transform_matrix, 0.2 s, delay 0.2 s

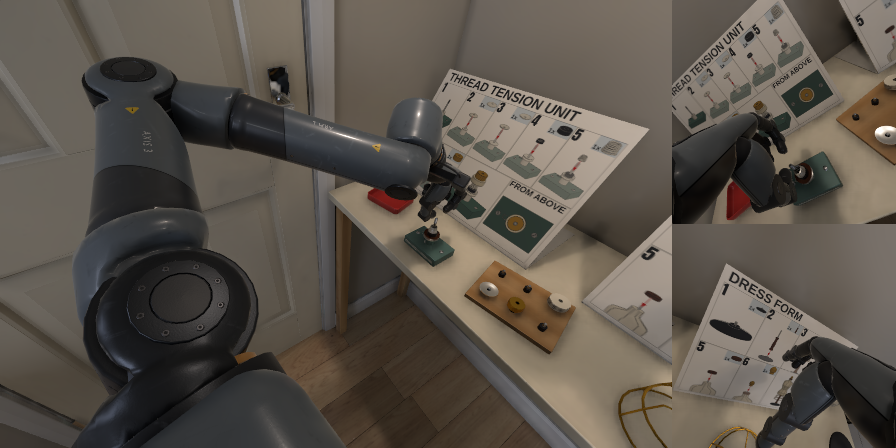R 592 -162 227, 0 0 -100, 88 -48 0, 96, tips 17 -13 122, 29 106 123, 6 107 125, -18 107 121. L 549 262 96, -1 -1 -100, -100 4 1, 11, tips 17 -27 107, 26 -65 109, 6 -44 75, -13 -40 67. Camera 105 63 471, 49 55 -67, 75 -66 0
right matrix: 0.483 0.876 0.002 0.592 0.876 -0.483 0.004 -0.162 0.005 -0.001 -1.000 0.227; gripper: 0.096; thumb: 0.017 -0.013 0.122; index: 0.029 0.106 0.123; middle: 0.006 0.107 0.125; ring: -0.018 0.107 0.121
left matrix: -0.041 -0.999 -0.013 0.549 -0.999 0.041 -0.006 0.262 0.007 0.013 -1.000 0.096; gripper: 0.011; thumb: 0.017 -0.027 0.107; index: 0.026 -0.065 0.109; middle: 0.006 -0.044 0.075; ring: -0.013 -0.040 0.067

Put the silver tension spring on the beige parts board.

right matrix: 0.482 0.876 0.001 0.592 0.876 -0.482 0.004 -0.162 0.004 -0.001 -1.000 0.227
left matrix: -0.041 -0.999 -0.007 0.548 -0.999 0.041 -0.012 0.262 0.012 0.006 -1.000 0.066; thumb: 0.017 -0.028 0.107; index: 0.025 -0.065 0.109
